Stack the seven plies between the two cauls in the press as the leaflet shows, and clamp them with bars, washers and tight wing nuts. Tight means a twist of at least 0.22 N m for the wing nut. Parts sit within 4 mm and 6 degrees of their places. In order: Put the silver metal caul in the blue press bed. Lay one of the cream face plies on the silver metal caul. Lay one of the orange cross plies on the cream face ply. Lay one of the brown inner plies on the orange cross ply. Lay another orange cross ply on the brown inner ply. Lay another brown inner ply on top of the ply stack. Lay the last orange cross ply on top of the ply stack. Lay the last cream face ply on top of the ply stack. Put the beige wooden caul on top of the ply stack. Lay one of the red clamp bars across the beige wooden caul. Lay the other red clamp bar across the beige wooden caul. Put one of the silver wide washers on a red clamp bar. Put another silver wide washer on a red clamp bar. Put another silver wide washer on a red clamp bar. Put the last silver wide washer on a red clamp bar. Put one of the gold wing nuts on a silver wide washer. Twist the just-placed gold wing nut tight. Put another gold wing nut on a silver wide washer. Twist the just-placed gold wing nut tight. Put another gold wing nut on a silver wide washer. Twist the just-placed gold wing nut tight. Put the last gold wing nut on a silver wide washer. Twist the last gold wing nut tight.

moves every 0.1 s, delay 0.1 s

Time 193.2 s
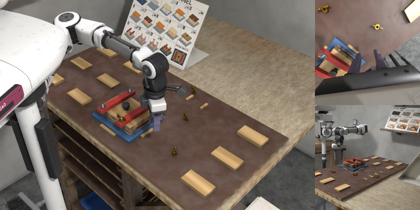C539 R502710481500600500535500406037e429650537

R531507484501444500500e534492487
R529508485500447499500e530494487
R522515488500459499500e523500490
R515522492500473500500
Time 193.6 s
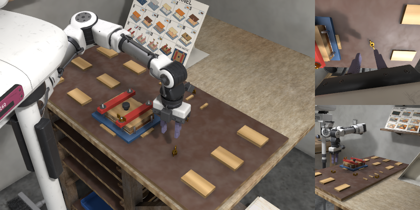C539 R515713475500600500591500458037e443647532

R508523496500486500500
R503520499
R500511500500499499500
hold
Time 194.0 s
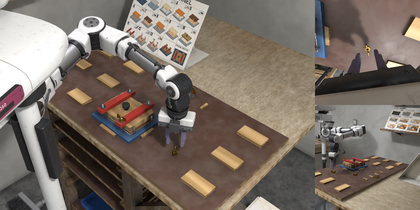C539 R518722473500600500597500475037e449651530

R499500500
hold
R500501500500500500493
R500507500
R500513500500501500500
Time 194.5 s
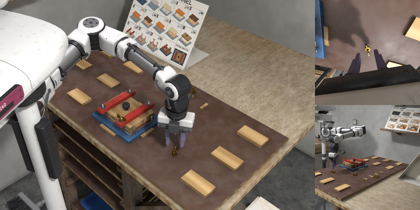C539 R518723473501600500597499475036e448652530

R500517500
R500518500
R500516500e503506499
R500513499e501503500
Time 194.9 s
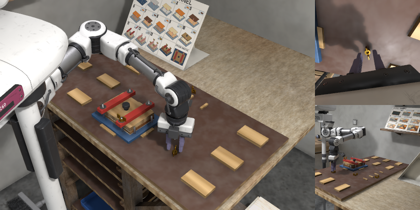C539 R518729474501600500597499474030e449655530

R500507500
hold
R500500500
R500500500500500500470
hold
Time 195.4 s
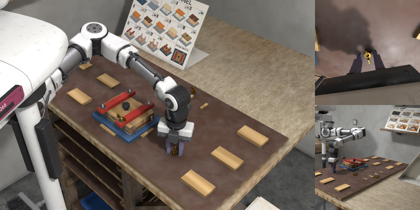C539 R518733473501600500597499475030e450656530

hold
hold
hold
hold
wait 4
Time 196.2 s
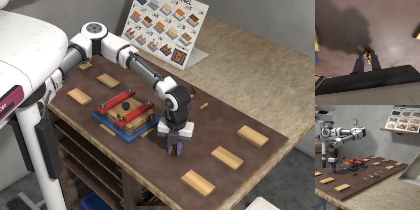C539 R518733473501600500597499475017e450656530

hold
hold
R500493500
R500483500
R500469500
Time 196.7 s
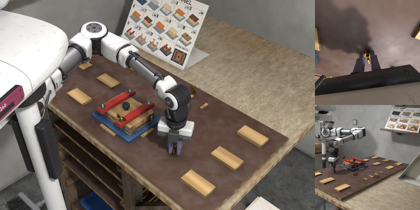C539 R518731473501600500597499474017e449656530

R500457501e495478499
R499450503e492472499
R496449507500499501500
R489455518500497501500
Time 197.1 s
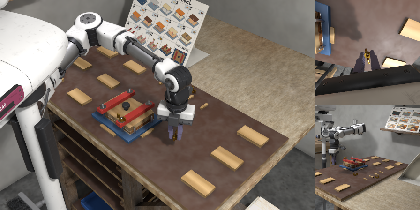C539 R517712474501600500597499475017e447647530

R482464530500496500500
R475478539500495500500
R472490544500494500500e454497513
R471498546500493501500e453499511
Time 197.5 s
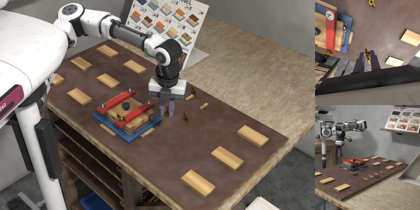C539 R507699490501600500598499482017e429641535

R472500546500493501500e453501509
R472500545500493500500e455503506
R472500546500493500500e455503504
R471500546500494500500e457503501
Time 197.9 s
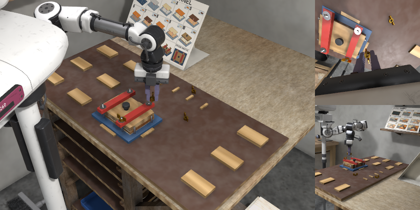C539 R497699507501600500600499491017e414642537

R471500546500494500500
R471500546500493500500
R472500545501493501500
R474502541501494501500
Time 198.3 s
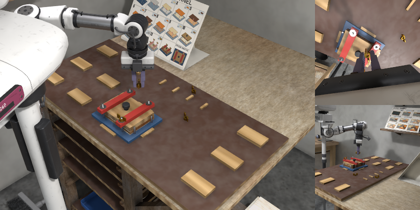C539 R483699528501600500600499502017e393645537

R478504535500495500500e477503496
R486509523500497500500
R494512511
R499509503
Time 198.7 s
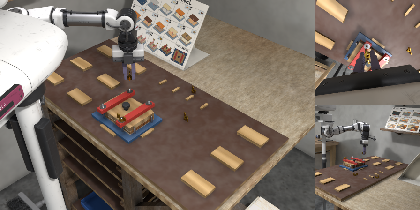C539 R477702539500600500600500506017e386647536

R500503500
hold
hold
R500506499
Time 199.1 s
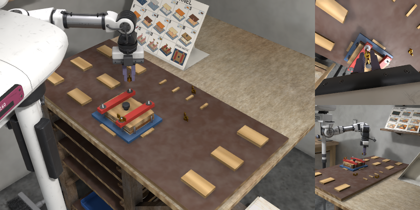C539 R477703539500600500600500506017e386647536

R500512499
R499517498
R499518499501500500500
R499516499
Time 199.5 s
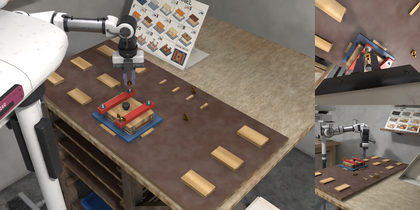C539 R476710538500600501600500506017e386650537

R500512500e499502500
R500510500
R500509500
hold
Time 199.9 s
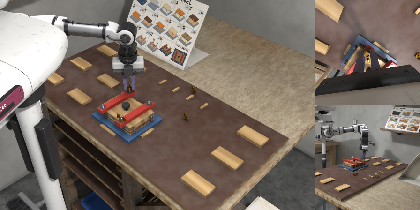C539 R476714538500600501600500506017e386652537

hold
R500501499
hold
R500501499500500500523
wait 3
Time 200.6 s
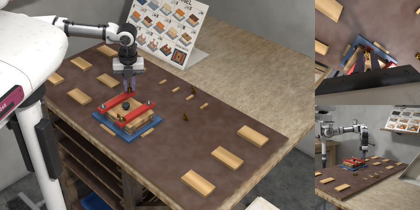C539 R476714538500600501600500506022e386652537

hold
hold
R501500502
R505500512500498500500
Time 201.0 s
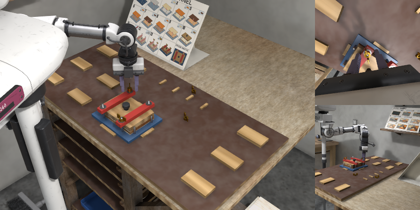C539 R477715538500600501600500506040e386652537

R510500522500496500500
R516500520500495500500
R520501511500496500500
R520500498500496500500
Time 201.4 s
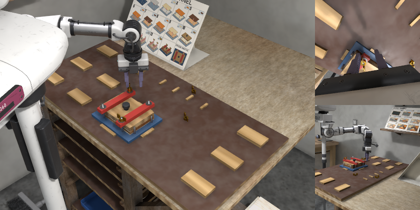C539 R482715545500600501599500512041e392653539

R519500488500496500500e516496502
R513500478500496499500
R505500474500496499500
R495499475500495500500
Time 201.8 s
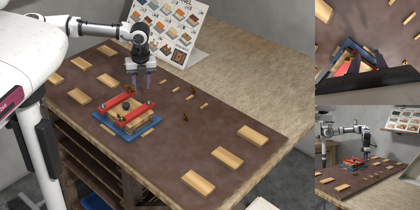C539 R488715538501600501598499518040e397652539

R486500482500495500500
R480500494500496500500
R478500504500496500500
R481500516500496500500e481498496
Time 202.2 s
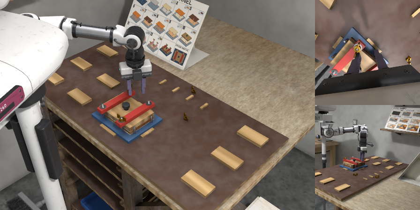C539 R482715534501600501597499523040e393652538

R486500524499495500500e487498497
R495500528500495500500
R505500526500496500500
R515500517500496500500
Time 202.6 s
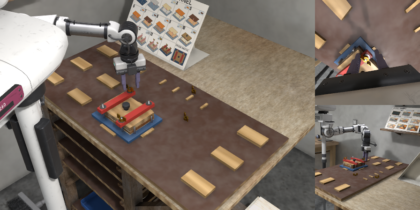C539 R478715545501600501595499531040e388652537

R520500508500496500500
R521500496501496500500
R519500485501496500500
R513500476500496500500e512495501
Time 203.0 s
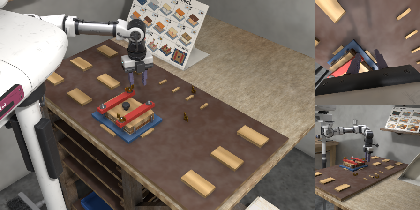C539 R485715545500600501593499536040e394653539

R504500474500496500500
R493500477500495500500
R484500485500495500500
R479500497500496500500
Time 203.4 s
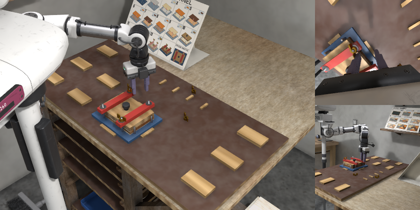C539 R484715535500600502591499542040e394651539

R478499507499496500500
R481500517499495500500
R486500525500495500500e488500497
R496500528500496500500e498498499
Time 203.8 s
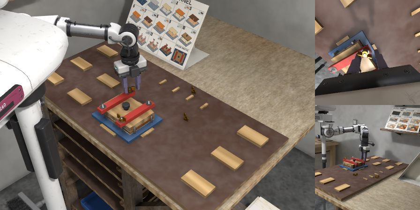C539 R477715541501600501588499548040e386652537

R506500524500496500500
R516500514501496500500
R522500504501496500500
R522500492500496500500
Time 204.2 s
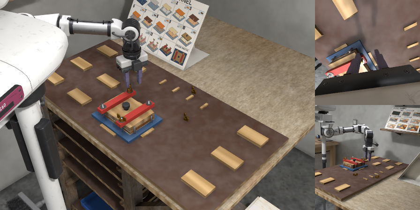C539 R482715548501600501585499553041e392652538

R519500483500496500500
R511500477501496500500
R503500475500496500500e502495500
R491500480500495500500e492494498
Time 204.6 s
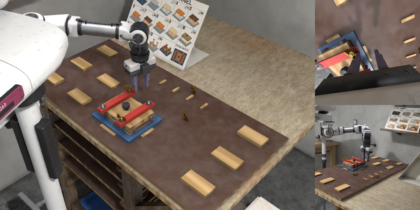C539 R487715541500600501582499557040e397652539

R482500488500495500500e483497497
R477500499500496500500e477500496
R477500510499496500500e476499495
R481500519499495500500
